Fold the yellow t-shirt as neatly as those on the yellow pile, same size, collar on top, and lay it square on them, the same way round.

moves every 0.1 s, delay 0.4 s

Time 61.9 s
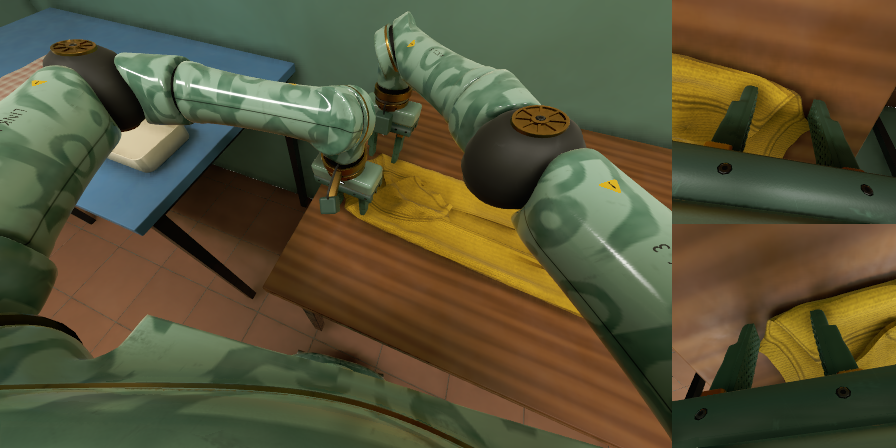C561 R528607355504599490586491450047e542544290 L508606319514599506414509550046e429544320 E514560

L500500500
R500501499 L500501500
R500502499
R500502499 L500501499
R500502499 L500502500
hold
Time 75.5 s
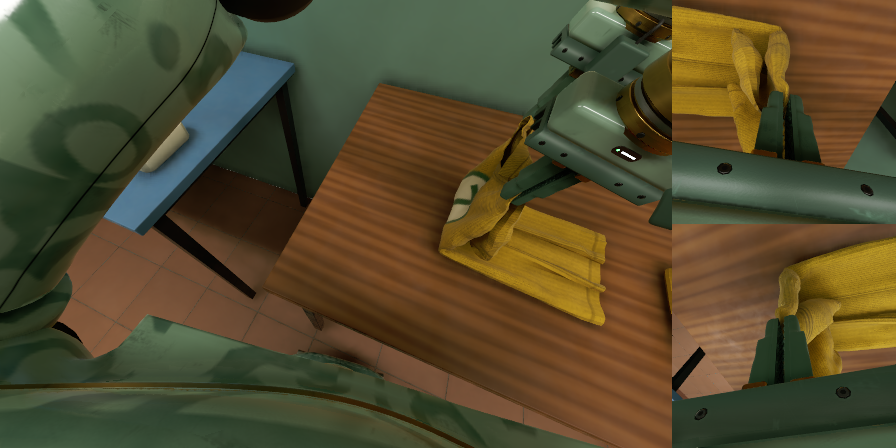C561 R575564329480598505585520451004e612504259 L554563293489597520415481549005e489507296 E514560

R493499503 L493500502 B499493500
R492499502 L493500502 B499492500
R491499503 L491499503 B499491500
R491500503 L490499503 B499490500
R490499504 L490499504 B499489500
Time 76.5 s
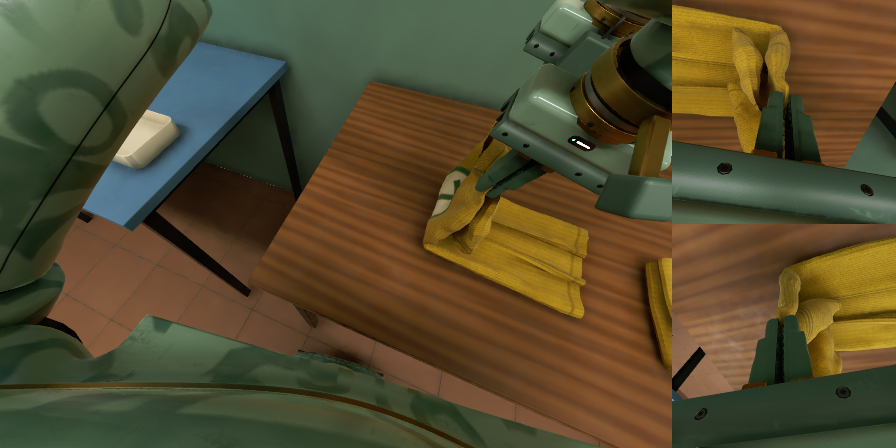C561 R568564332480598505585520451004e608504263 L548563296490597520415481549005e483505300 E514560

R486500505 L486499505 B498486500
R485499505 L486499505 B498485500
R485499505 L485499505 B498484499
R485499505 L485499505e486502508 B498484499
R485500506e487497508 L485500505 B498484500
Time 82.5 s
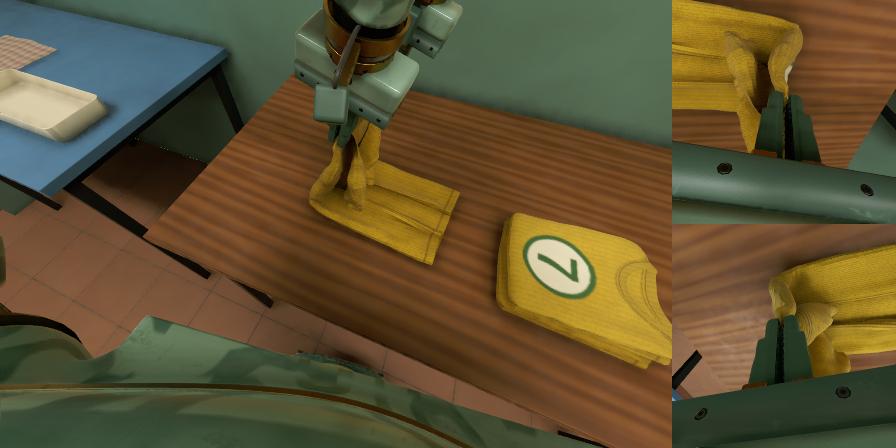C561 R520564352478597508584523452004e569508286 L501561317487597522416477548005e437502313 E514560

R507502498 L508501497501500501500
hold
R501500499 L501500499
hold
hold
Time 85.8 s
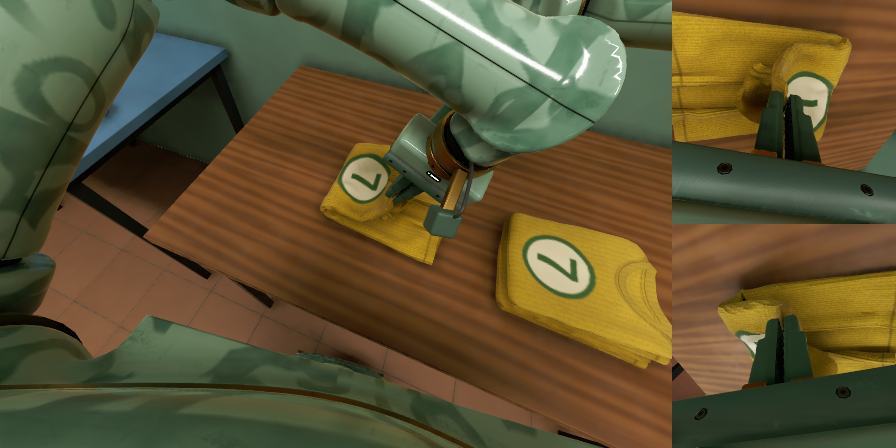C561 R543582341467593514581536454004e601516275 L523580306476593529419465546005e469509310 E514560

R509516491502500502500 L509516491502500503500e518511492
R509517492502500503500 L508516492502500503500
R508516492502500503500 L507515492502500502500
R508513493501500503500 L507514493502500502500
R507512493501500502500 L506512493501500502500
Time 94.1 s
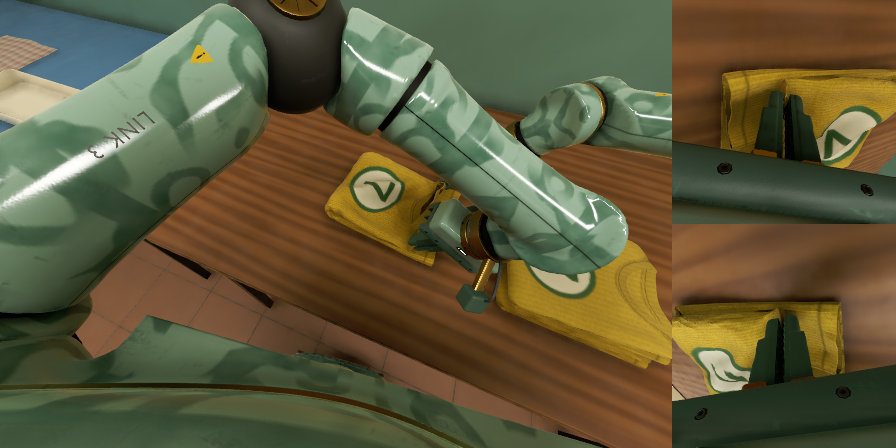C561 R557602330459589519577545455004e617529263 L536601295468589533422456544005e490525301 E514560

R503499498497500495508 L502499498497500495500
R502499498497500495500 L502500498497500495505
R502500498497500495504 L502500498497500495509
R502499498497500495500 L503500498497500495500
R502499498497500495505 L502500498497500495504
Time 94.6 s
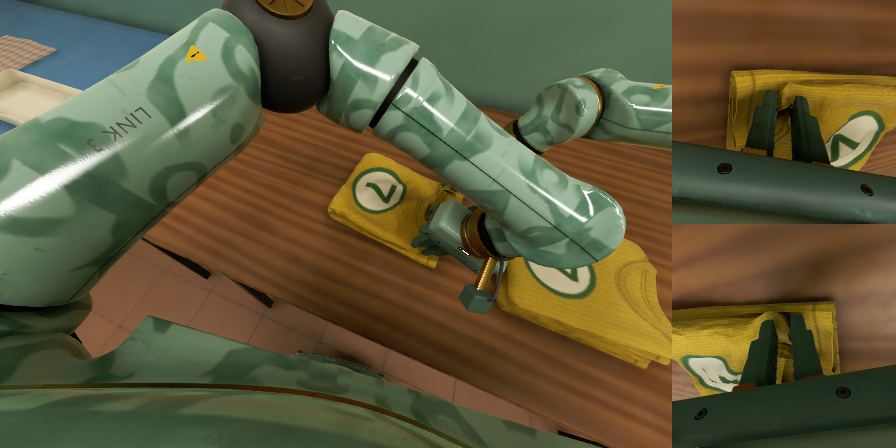C561 R559603329465592515580538454014e615527265 L538602294474592529419463546014e488526304 E514560

R502499498497500495500 L502499498497500495500
R502500498497500495500e491492507 L502499498497500495500
hold
L500500499
hold
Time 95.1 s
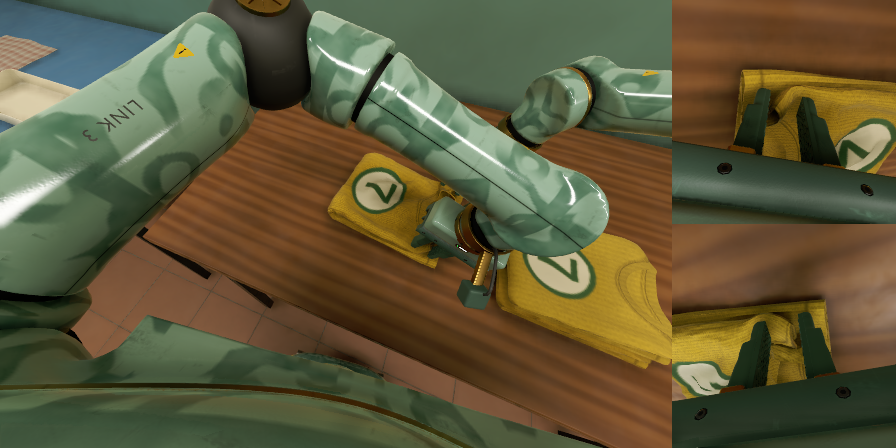C561 R560602328474596509583527452026e612524267 L539602293484596524416474548026e484528307 E514560

hold
R499499500500500499500
hold
R500499499500500499510 L501499499500500499512
R501499498499500498500 L502499499499500498500
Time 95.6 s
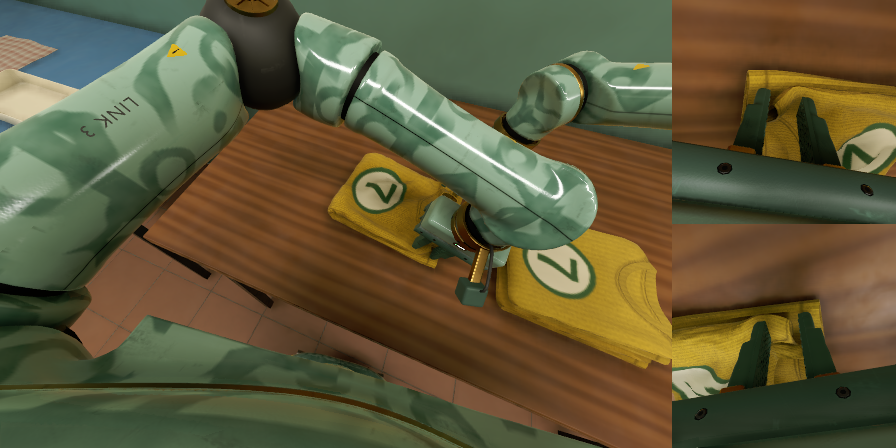C561 R561603328479597506584522451026e610522269 L540601292488597521415479549026e482529309 E514560

R501498497498500497519 L502499499498500498512
R501498497498500497500 L502499499497500497500
R502498498499500497511 L503498499497500497511
R502498498499500497500 L503498499498500498500
R501499498498500497500 L502500499499500498500
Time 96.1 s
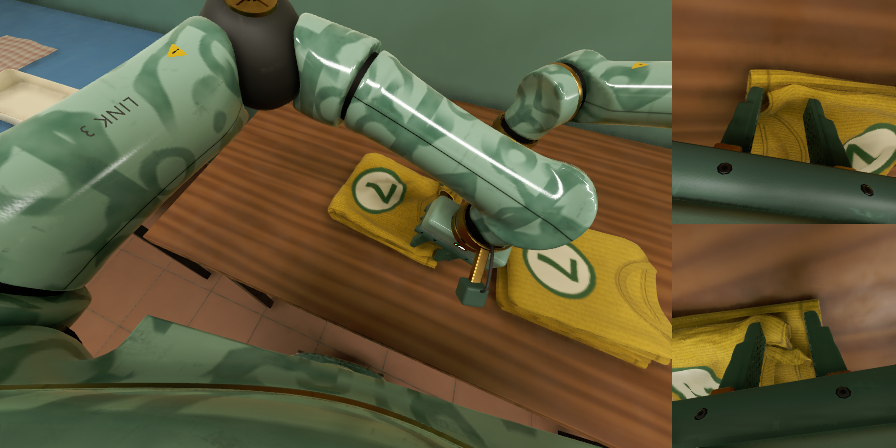C561 R561603328480598506585520451036e609521269 L540601292489597521415480549038e482529309 E514560

R500503498 L501503499499500498500
R499505499499500499500 L500505499
R500506499 L499506499499500499500
R500505500500500499500 L499505499
R500505500500500498500 L500505500499500499500
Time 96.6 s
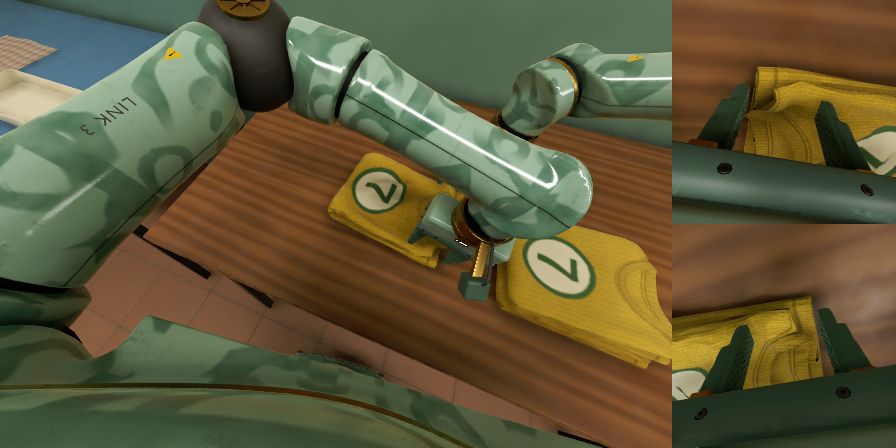C561 R562602327486599503586514450058e608519271 L542601292493598516414486549060e480531310 E514560

R499504500 L500504500
R500503499 L500504500
R500503499 L500503499
L500503499
R500501500
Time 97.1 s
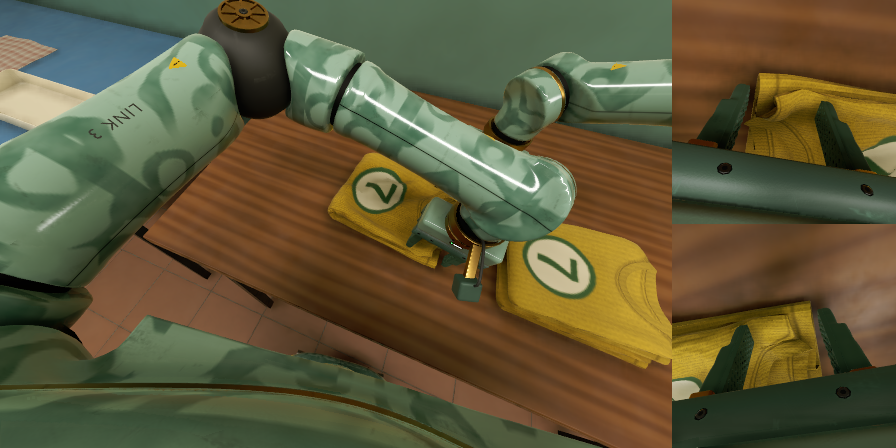C561 R562605326488599502586512450058e606520272 L542604292495599515414488550060e479533311 E514560

hold
hold
hold
hold
hold
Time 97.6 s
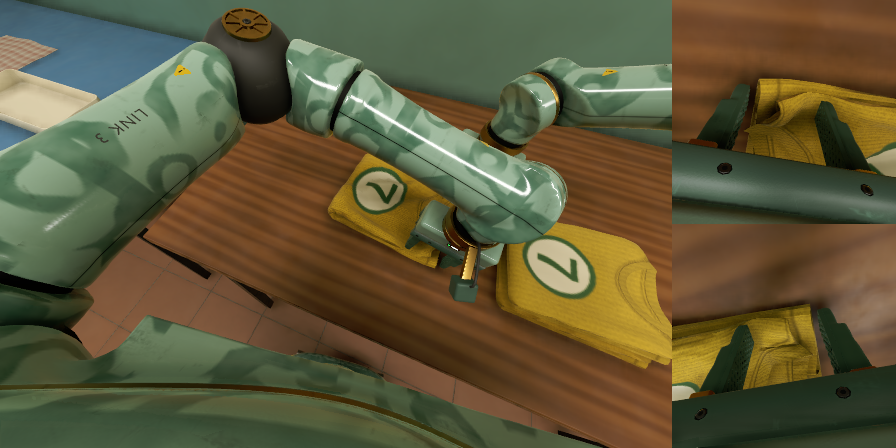C561 R562606326489599502586511450058e606521272 L542606292496599514414489550060e479535311 E514560

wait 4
R499500499
R499501499
L499501500
R500501500
R500501500 L500501500
R500501499500500500497 L500501499500500499497
R500501499 L500501499
R500501499500500501500 L500501499501500500496
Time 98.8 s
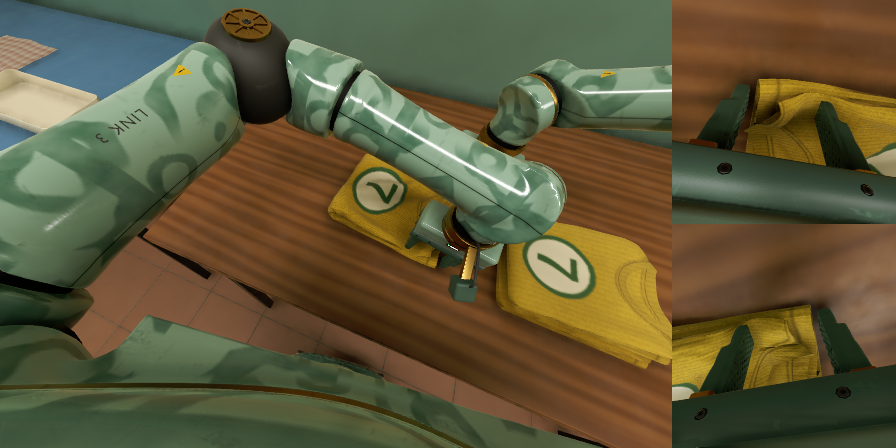C561 R562607326488599502586511450058e606521272 L542606292496599514414489550060e479535311 E514560

R501501499500500501497 L501501499501500501500
R502500499500500501490 L502500499500500501497
R501500499500500501495
R501501499 L501501499501500500497
R501501499500500500497 L501501499
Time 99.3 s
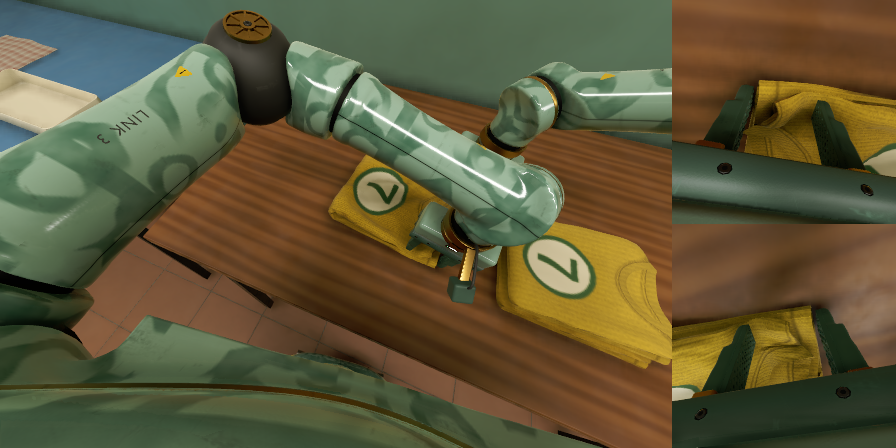C561 R562607326487599502586512450053e607522272 L542607292496599515414489550053e479535311 E514560

R501501499500500500494 L501501499501500501496
R501501499500500501500 L502501499
R502501499 L502501499
R502501499501500501497 L502501499500500500497
R502501499 L502501499
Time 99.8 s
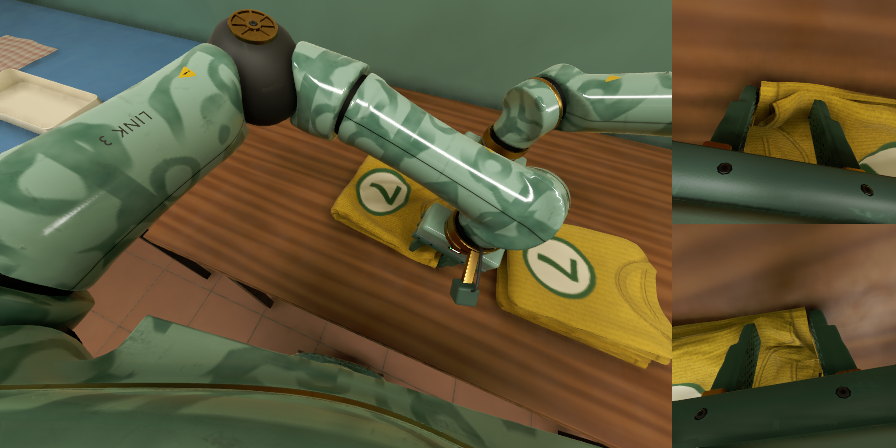C561 R562608326486599502586513450045e608522271 L542607292495599516414487550047e480535310 E514560

hold
L501501499
hold
L500501499500500500500
hold
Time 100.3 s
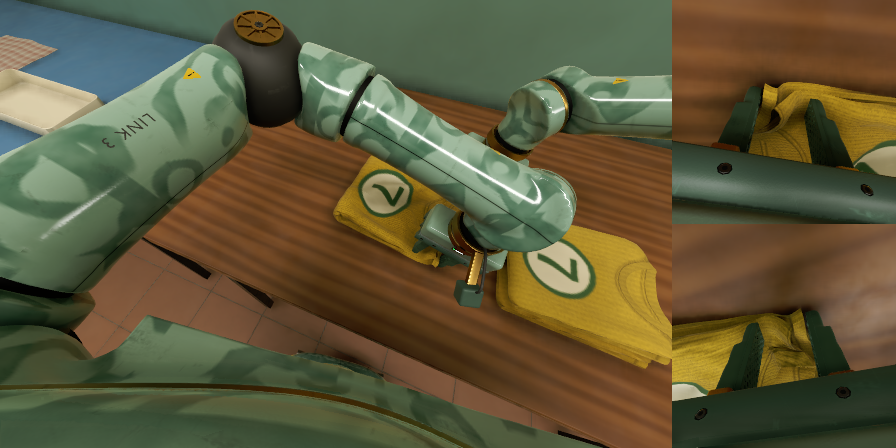C561 R563608326484599503586516451039e609523270 L543607291493598517414486550040e482534309 E514560

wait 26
R501502499
hold
R501502499500500500495 L500502499500500500494
hold
R500502499499500500496 L500502500500500500490
L500502500500500500497
R501502500500500500495 L500502500500500500497
hold
R501502499500500499496 L501502500500500500493
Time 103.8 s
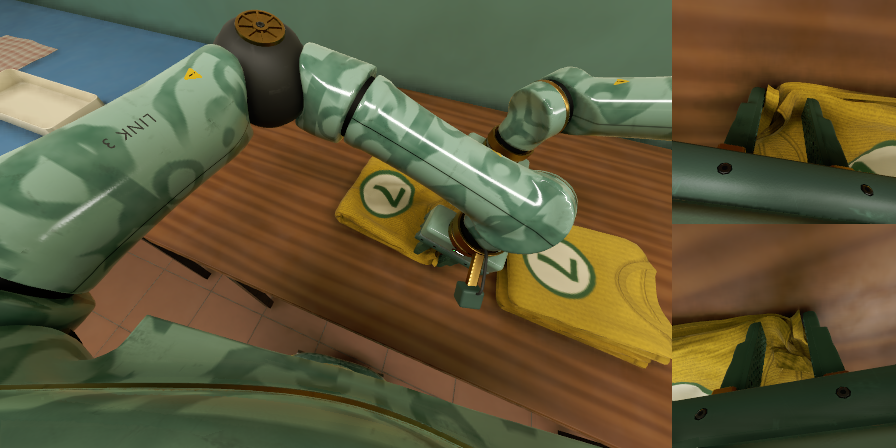C561 R563608326484599504586516451034e609523270 L543607291493598517414485550035e482534309 E514560

hold
R501503499500500500495 L500503499500499501497
L500502499
R501503499500500500496 L500502499499500500494
hold
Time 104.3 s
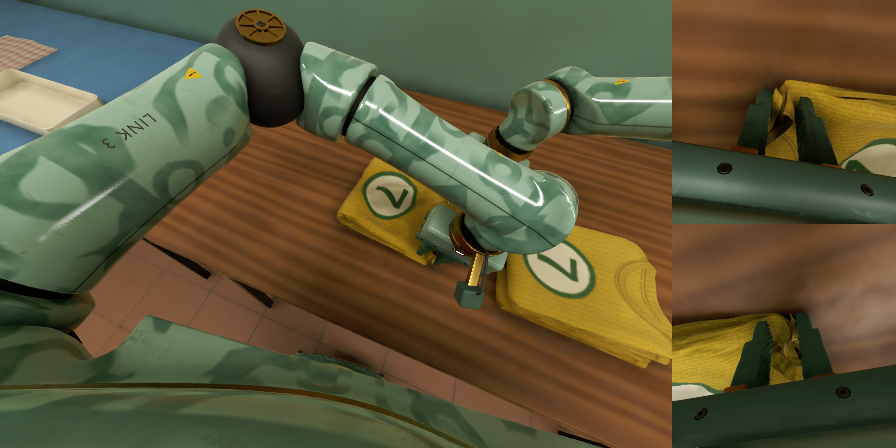C561 R563608326483598504585516451023e610523270 L543607292493598518414485550023e482534309 E514560

R501502500499500499494 L500503500500500500495
hold
R501503500500500500497 L500503500500500500495
hold
R502503500500500499495 L501503499
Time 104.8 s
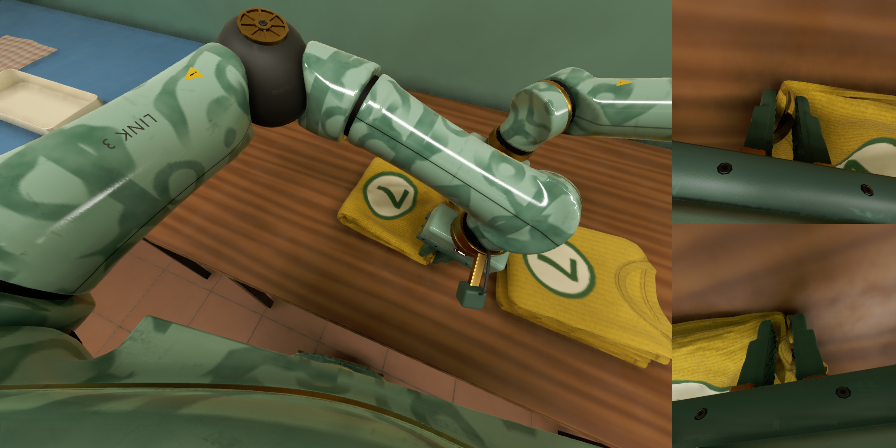C561 R563607326483598504585517451016e610523270 L543606291492598518414484549016e483534309 E514560

R502502500500500499495 L501502499499500501500
L500502500499500501495
R501503500500500500500 L500503500
L499503500500500500495
R501502500 L499502500500500500495
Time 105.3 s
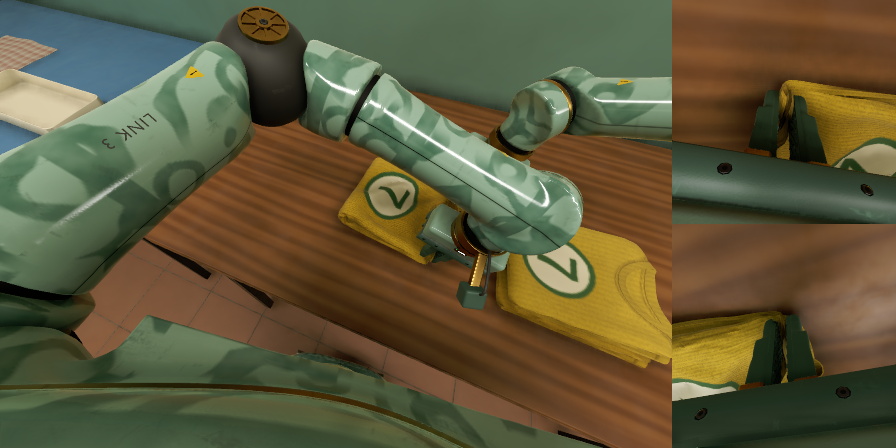C561 R563607326483598504585517451007e610523270 L543606292492598518414484549011e483534309 E514560

hold
hold
hold
hold
hold
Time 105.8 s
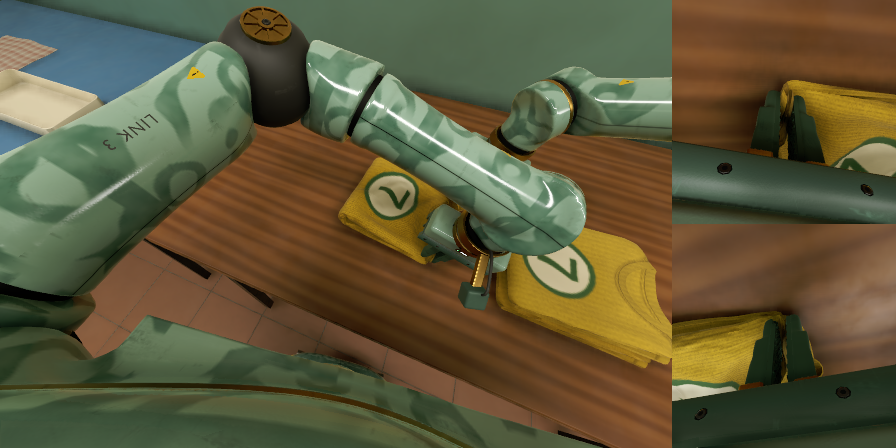C561 R563607326482598504585517451007e610523269 L543606291491598518415483549009e484533308 E514560

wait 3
R500498500 L499498500
R499493501500500500500 L499494500500500501500
R498489501501500501500 L498490501
R498486501 L497486501501500501500
R497483501501500501500 L496484501
R495482502 L496482502501500502500
R494481503501500501500 L495481503
R493481503 L494481503
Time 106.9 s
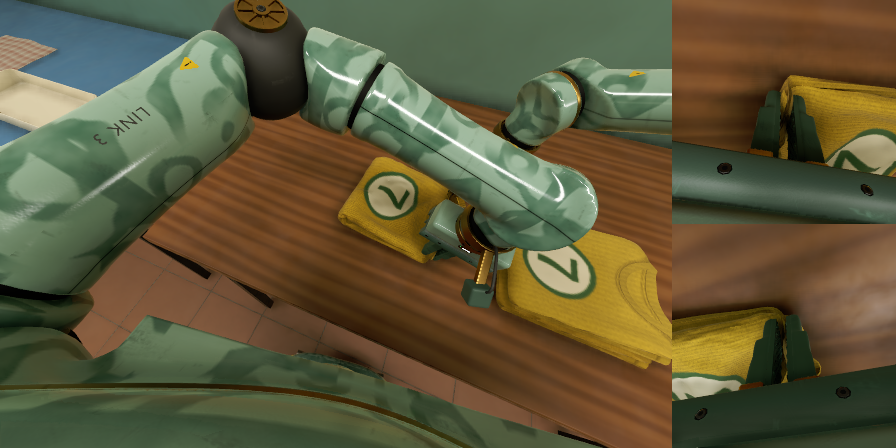C561 R562604326481598505585519451007e610522269 L542603292490598518415482549009e483531308 E514560

R492480503 L492480504
R491479504 L490480504
R489479506 L489479505
R488479506 L488479506
R486479507 L487479507e485489505
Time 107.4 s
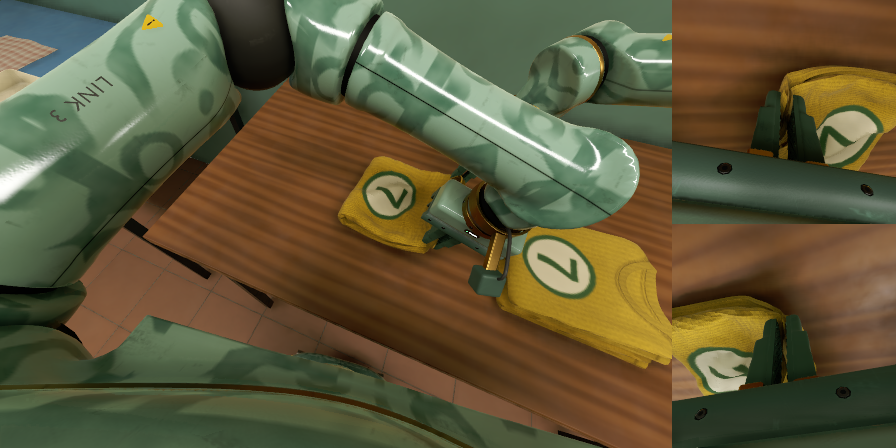C561 R560594327480598506585520451007e610518268 L540593293488597519415480549009e481524308 E514560

R486479507 L486479507499499500500
R485479507499499499500 L486480508499499499500
R485480507499499498500 L486480508499500498500
R484481508499500497500 L484481508499500498500
R484481509 L484481508498500498500
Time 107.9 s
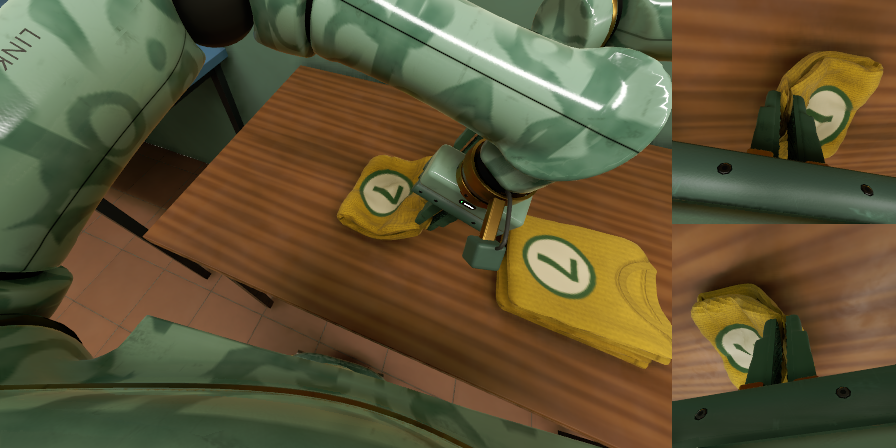C561 R554583331480598506585520451007e606513270 L534582296488597519415480549009e474516310 E514560

R483481508499500498500 L484481508498500498500
R484481508498500497500 L484481508499500498500
R484481508498500497500 L484481508499500498500
R484482507498500497500 L485482508498500497500
R485483507498500497500 L485483507498500497500
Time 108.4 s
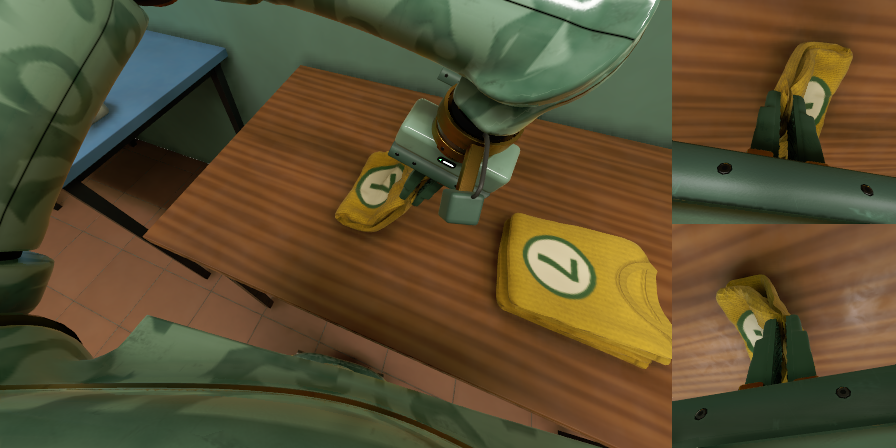C561 R547574335483599504586516451007e597507274 L527573300492598517414484549009e463510313 E514560

R486483507499500497500 L486483507498500497500e477499503
R487484506499500497500 L487483506498500497500
R489484506499500497500 L489484506498500497500
R491484505498500497500 L492484504498500497500
R493484503498500497500 L493485503498500497500
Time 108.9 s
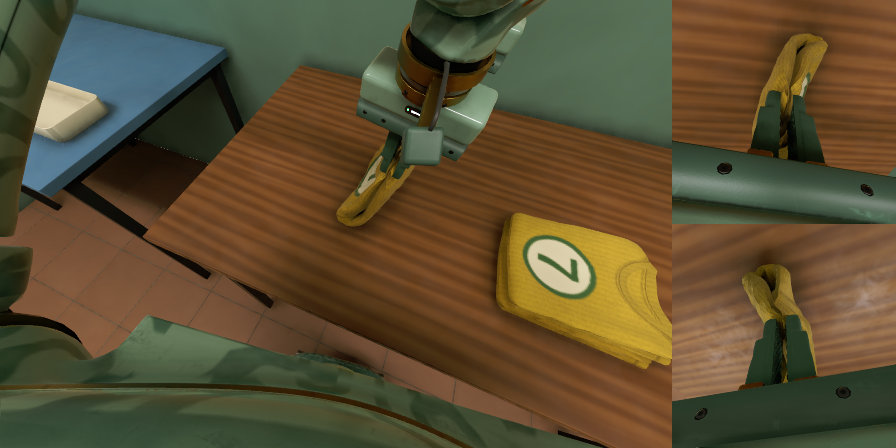C561 R538564340489599500586509451007e584503279 L518563305497599514414490550008e450506314 E514560

R495485502499500497500 L495485502498500497500
R496486502499500497500 L496486502
R497488501499500498500 L497487502499500498500
R497489500499500498500 L498489501499500498500
hold
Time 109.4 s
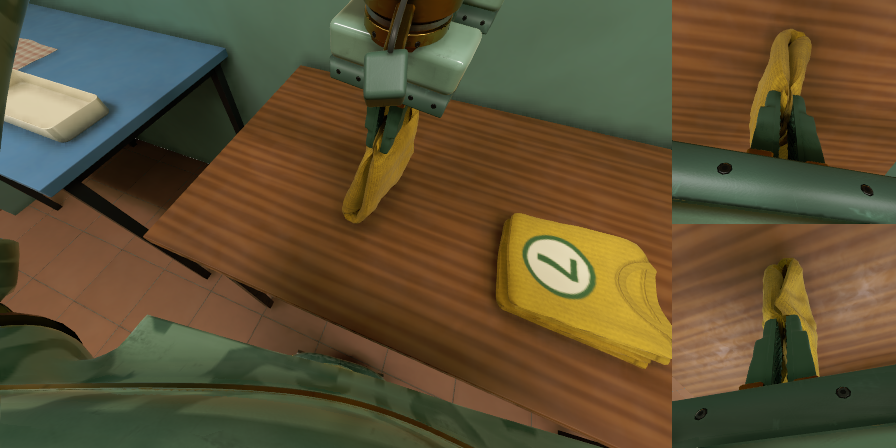C561 R533556343495600497587503450007e572500281 L513555308502599510414497550008e441505315 E514560

R499497500 L499497499
L500499499
hold
hold
hold
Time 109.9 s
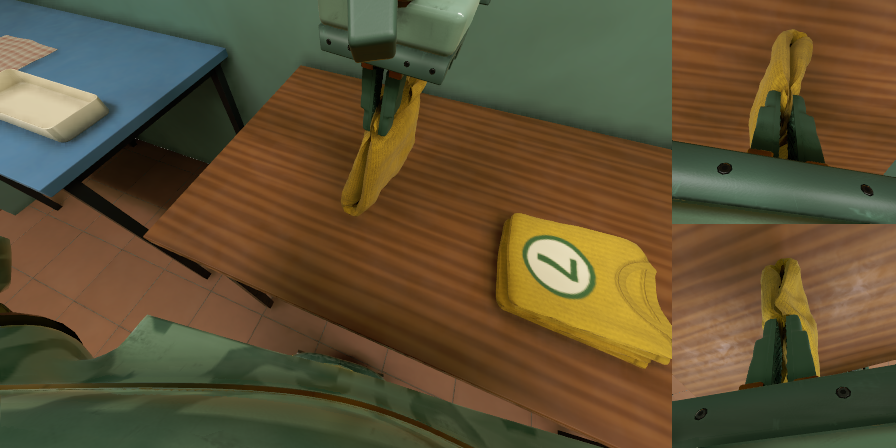C561 R531551343498600496587500450007e566499281 L512550309505599509413500550008e438503314 E514560

hold
hold
hold
hold
hold
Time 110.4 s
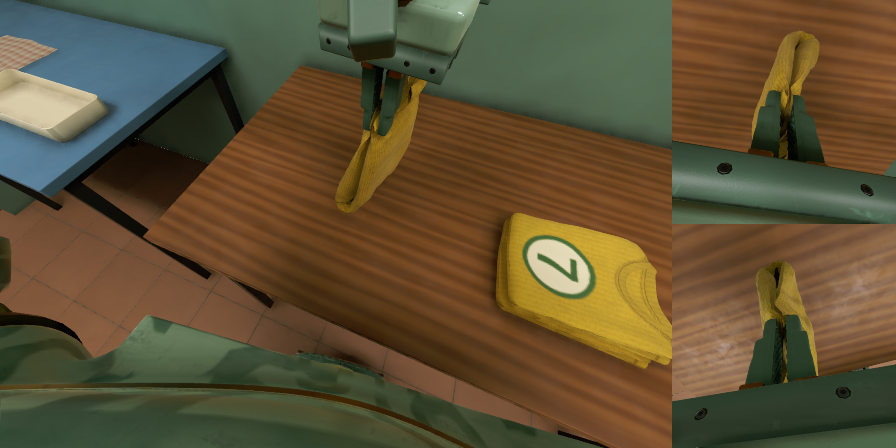C561 R531551344498600496587500450007e566499281 L512550309505599509413500550008e438503314 E514560

hold
hold
hold
B499496501
B497489503
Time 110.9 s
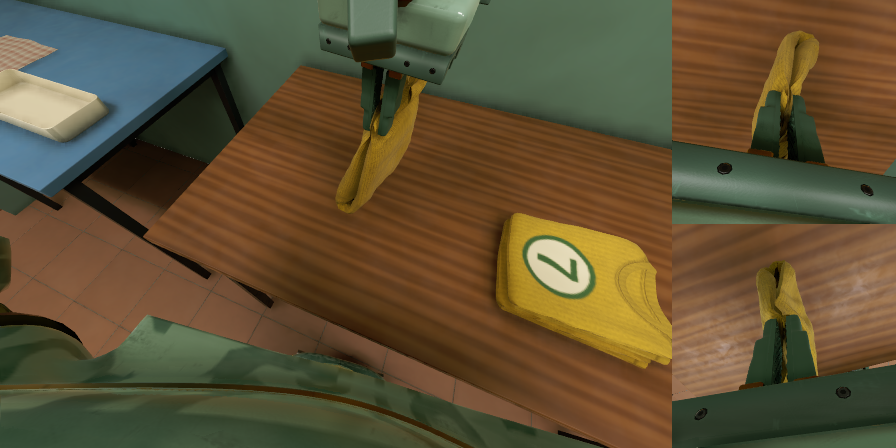C561 R531551344498600496587500450007e566499281 L512550309505599509413500550008e438503314 E514560

B494481505
B492473506
R501499498 B490466507
B489460509
B487455511
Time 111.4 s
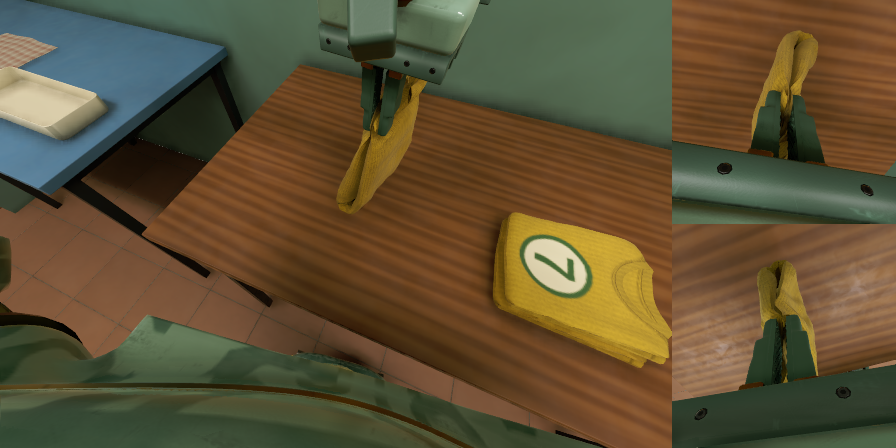C561 R531551343498600496587499450007e565499281 L512550309505599509413500550008e437503314 E514560

B486450512
B485446513
B484443513
B483442513
B484442513
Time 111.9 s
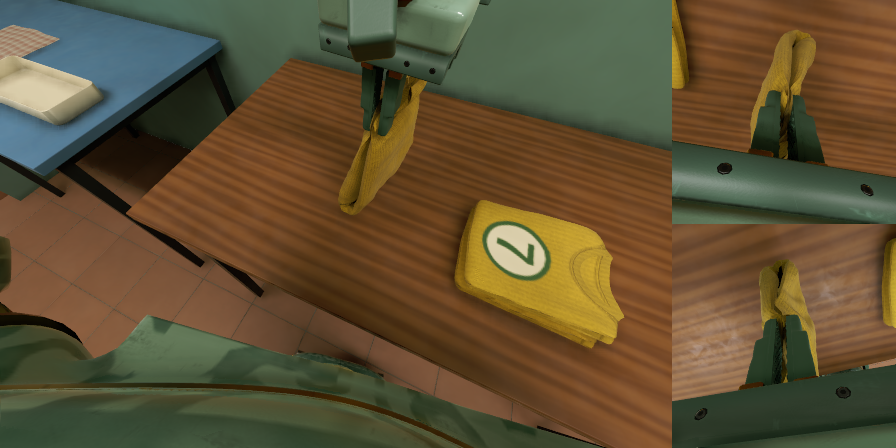C561 R531551343498600496587500450007e564499282 L512550309505599509413500550008e436503315 E514560

B484443514
B485445513
B485449512
B487452511
B488457510
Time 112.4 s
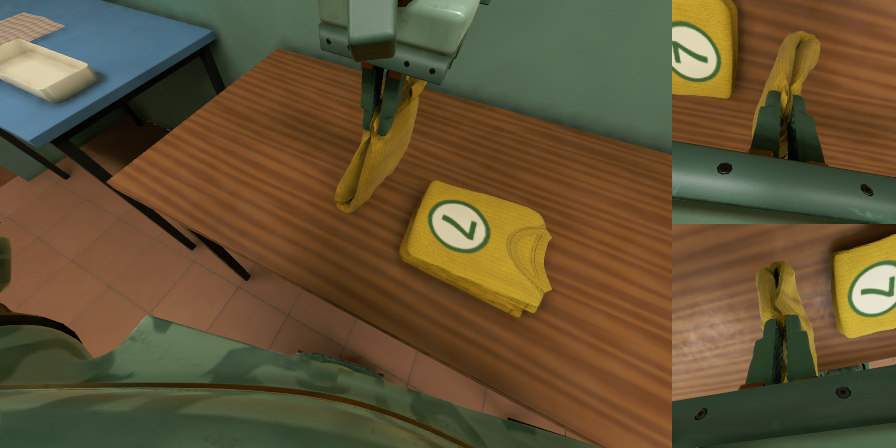C561 R531551343498600496587500450007e566499282 L512550309505599509413500550008e438503314 E514560

B490464508
B491471507
B494478505
B496486503
hold
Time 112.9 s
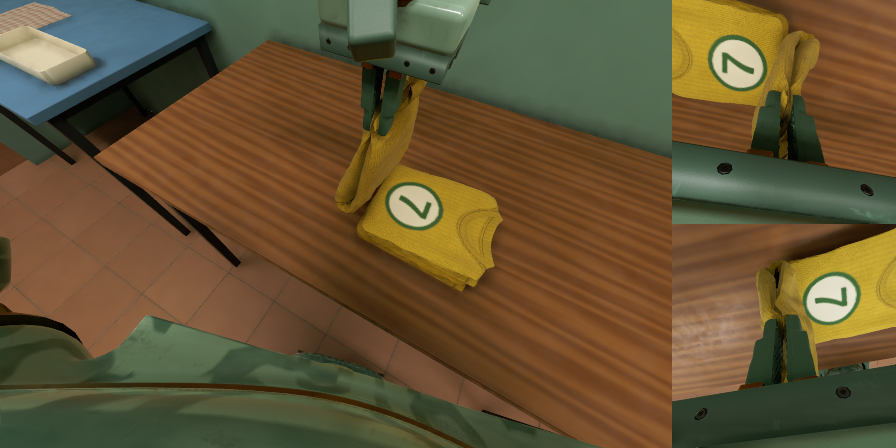C561 R531551343498600496587500450007e564499282 L512550309505599509413500550008e436503315 E514560

hold
hold
hold
hold
hold
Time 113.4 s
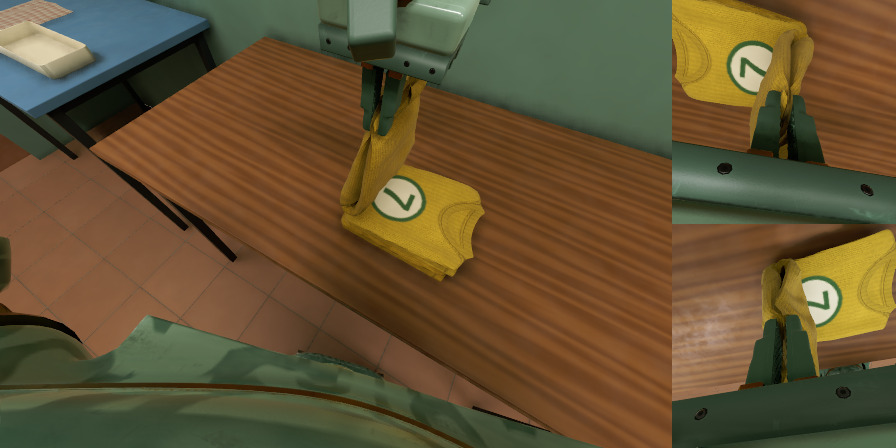C561 R531551343498600496587500450007e565499282 L512550309505599509413500550008e437503314 E514560

hold
hold
hold
hold
hold
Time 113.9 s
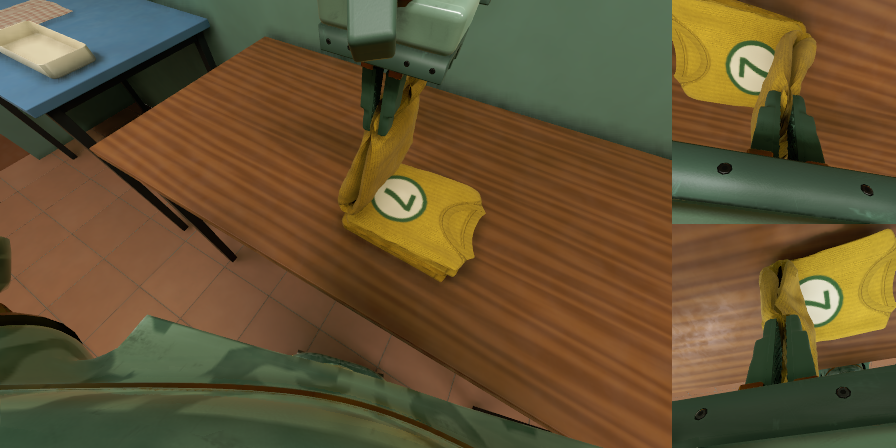C561 R531551343498600496587500450007e566499281 L512550309505599509413500550008e438503314 E514560

hold
R500503499 L500502499
R500506499 L501506498500499500500
R501508498500499501500 L502508497
R501509498 L503509497501499501500
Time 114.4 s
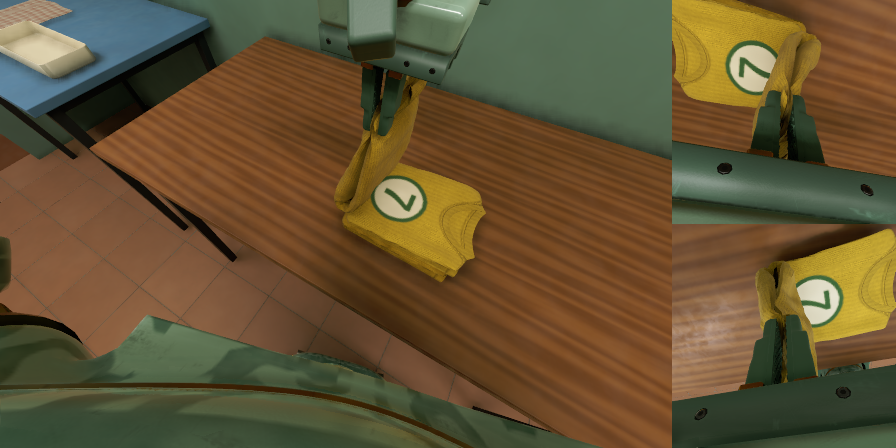C561 R531551343498600496587500450007e566499281 L512550309505599509413500550008e438503314 E514560

R502509497501499501500 L503509496
R502510497501499501500 L503510496500499501500
R504509496501499502500 L505510496501499501500
R506510495501499503500 L507510495501499502500
R509509495502500503500 L508509494501500502500
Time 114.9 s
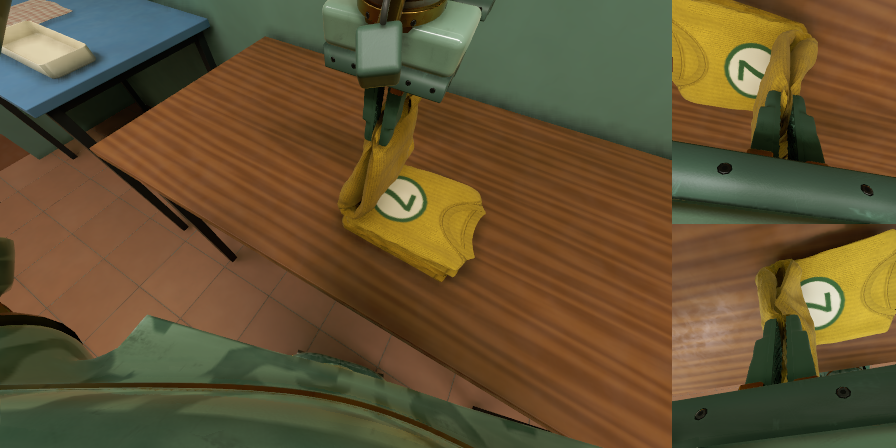C561 R532555343497600496587501451007e568500282 L513553308504599510413499549008e439504314 E514560

R510509494502500503500 L510509494502500502500
R511509493501500503500 L511509494502500502500
R512509493501500503500 L511510493502500503500
R512510494501500502500 L511511493501500503500
R511511493501500502500 L512511493501499502500
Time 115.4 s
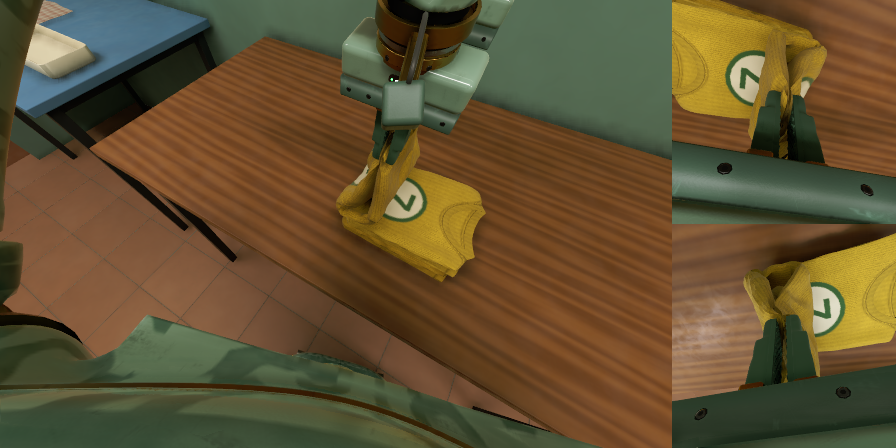C561 R534560341493600498587505452007e576501281 L516558306501599511413496549008e444505315 E514560

R511512493502499502500 L512511493502499502500
R512511493502499502500 L512512492502500502500
R513511493501500502500 L512512492501500502500
R512512493501500503500 L512512493501500502500e519507498
R512513493501500503500 L512512493502500502500e520509497
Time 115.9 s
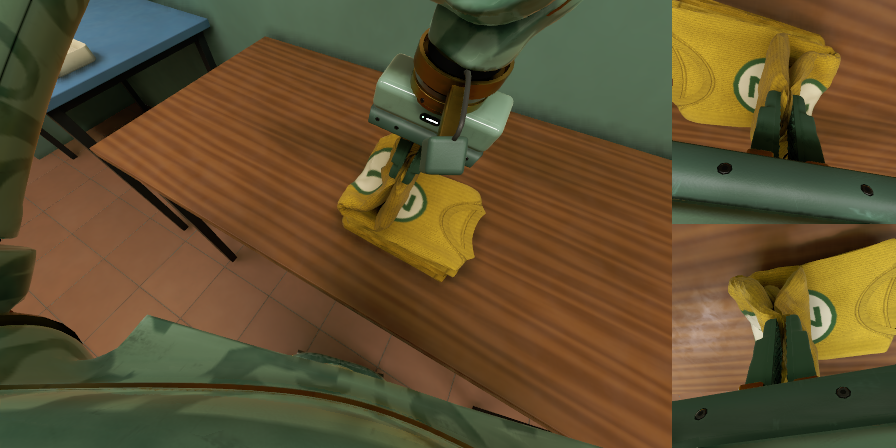C561 R541566337488599500587511452007e586503278 L522565303496599514413490548008e454506313 E514560

R512513493502500502500 L512513493502500502500e519507496
R512512493502500502500 L511513493501500502500
R512513493 L511513493501500502500
R512514493501500502500 L512514493501500502500
R512514494 L512514493
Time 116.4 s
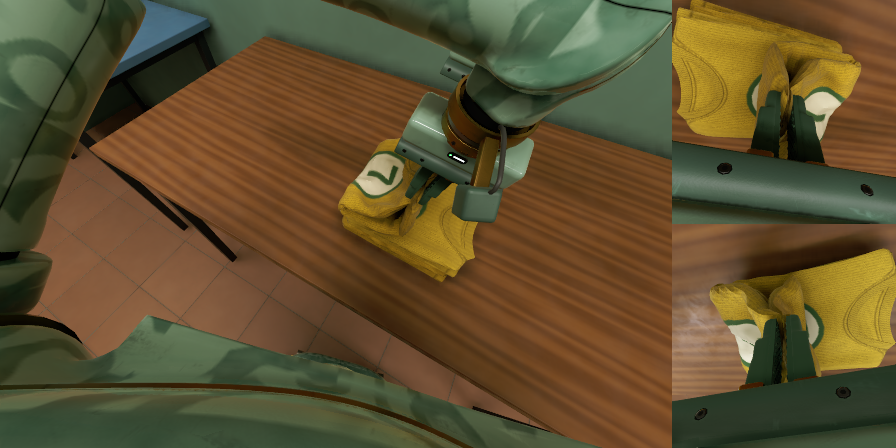C561 R547573334483599503586516452007e596507274 L529572299492598517414484548008e464508312 E514560

R511513493501500501500 L511513493501500501500
R510513493501500501500 L510513493502499501500
R510513494501500502500 L510513493501499501500
R511513495 L510513494501500501500
R509513495 L509513494501500501500
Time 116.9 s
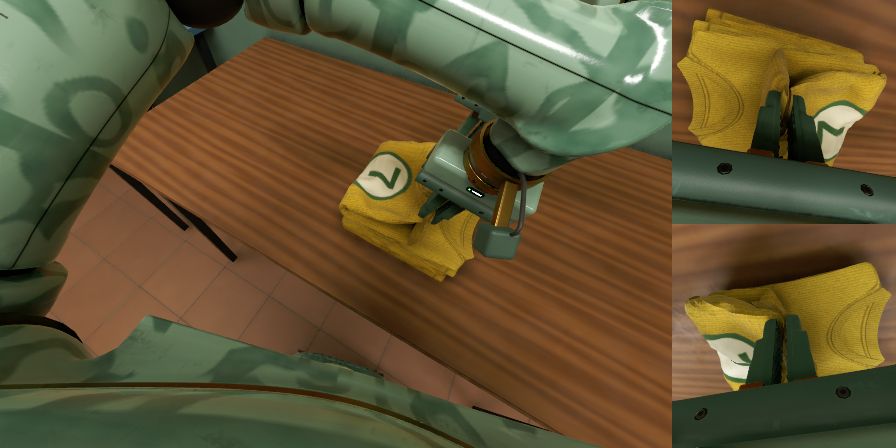C561 R554581331481598505586519453007e604511270 L535580296488598518414481548008e473512310 E514560

R509513494501500501500 L508513495501500501500
R508512494 L508513495
R508512495 L508512495
R507512496 L507511495
R507511496 L506512495
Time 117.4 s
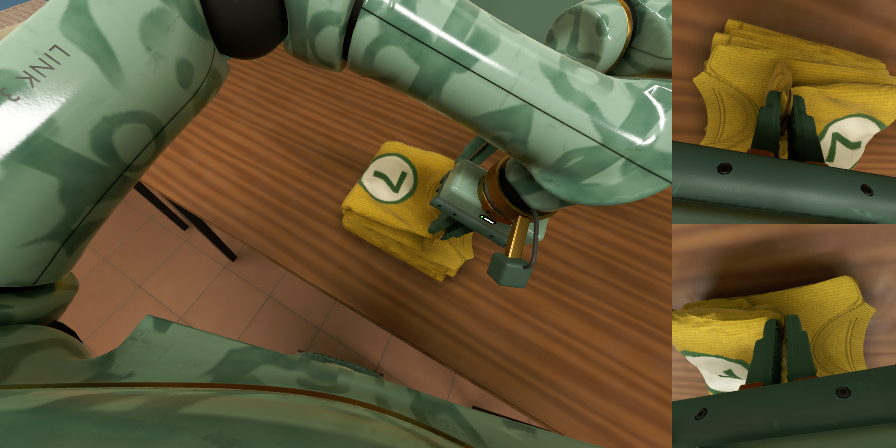C561 R559588328478597506585522453007e610515267 L540587293486597520415478547008e481517306 E514560

R506510496 L506511496e507512498
R505510497 L506510497
R505510497499500499500 L505509497
R505508497 L504508497500500499500
R504507497 L503508497
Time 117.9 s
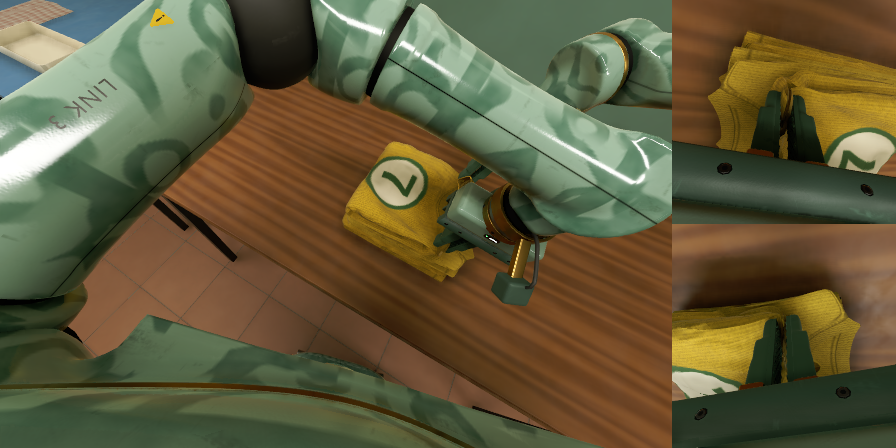C561 R563594326478597507585523453007e614519265 L544594291486597520415478547008e486521304 E514560

R503507498500500499500 L503507497499500499500
L502504498
hold
hold
hold
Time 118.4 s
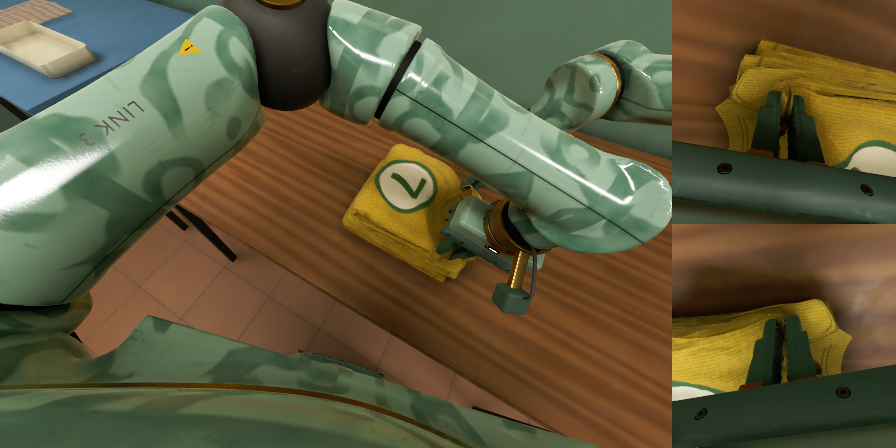C561 R566599324479597506585522452007e615521264 L547598289486597520415478547008e489526303 E514560

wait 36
R498495500 L498496501
R496491501 L497491502
R495487502501499501500 L495487502500499501500
R494486503 L494486503
R493484503 L493485503
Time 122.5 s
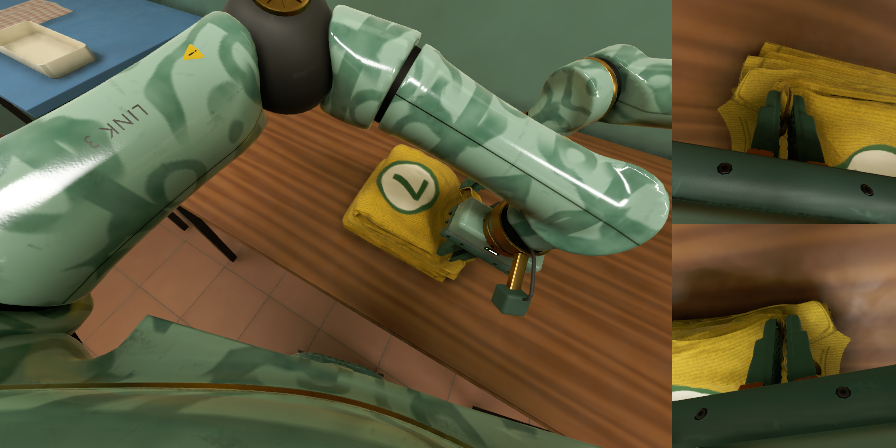C561 R566600324479598506585521452007e615521264 L547599289487597519415479548008e489526303 E514560

R491483504 L492483504
R490482505500500499500e490487506 L490482505500500500500
R489481505 L489481506500500499500
R487480506499500499500 L487481506
R486480506499500499500 L487480507499500499500
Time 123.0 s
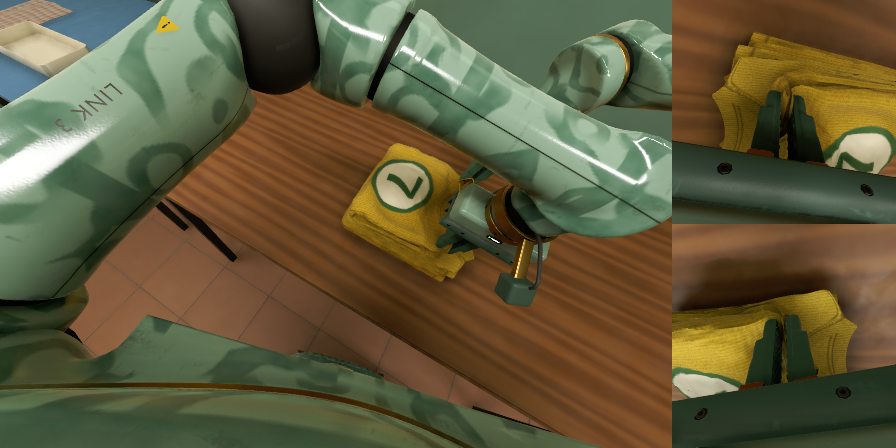C561 R563593325478597506586522453007e614519264 L545593290486597519414479547008e486522304 E514560

R485480507499500498500 L486480507499499499500
R485479507 L485479508499499498500
R484479508499500498500 L484479507499500498500
R484479508499499497500 L484479507499500498500e478491507
R483479508499499497500 L484480508499500498500e477493507
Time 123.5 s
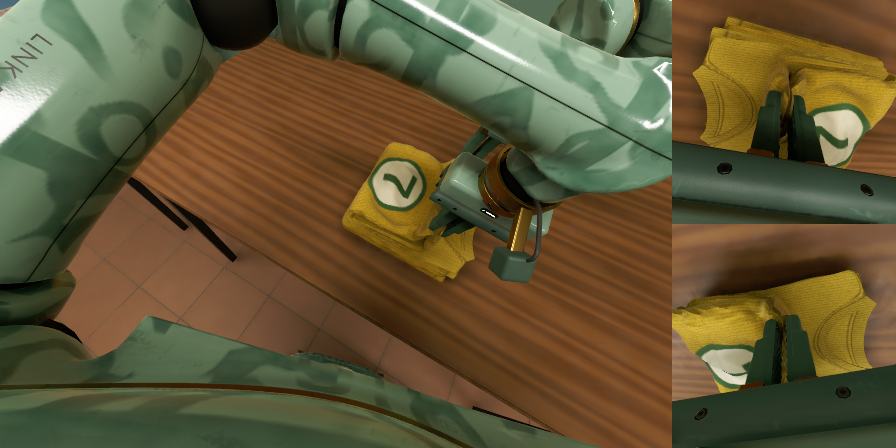C561 R557583328480598505586520453007e608512268 L539583294488598518414481548008e478515307 E514560

R483479508498500497500 L483480509498499497500
R483479508 L483479509498499497500
R483481508499500497500 L483480508498500498500
R484480508499500497500 L484480509498500498500
R484480508498500497500 L484480508498500497500
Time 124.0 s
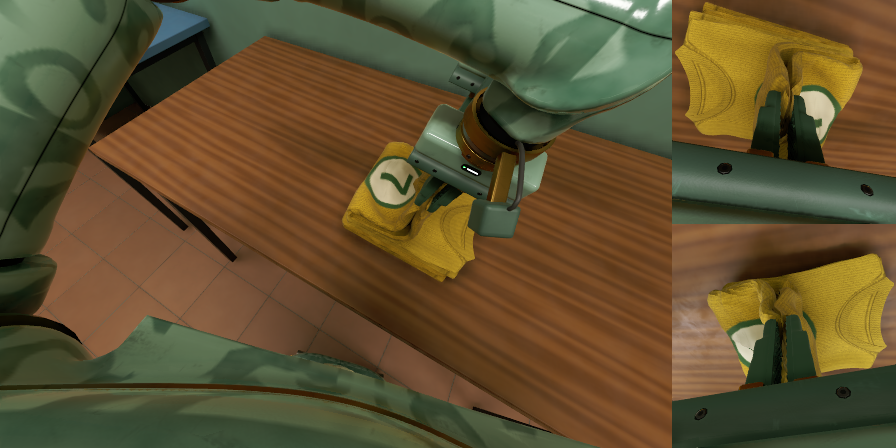C561 R549572333485599503587515453007e598506272 L531571298492598516414485548008e466509311 E514560

R484480507498500497500 L485480507499499497500
R485481507499500497500 L485481507499499497500
R486482507499500497500 L486482507498500497500
R486484507498500497500 L486484507498500498500
R486487507 L486487507499500498500e482502502
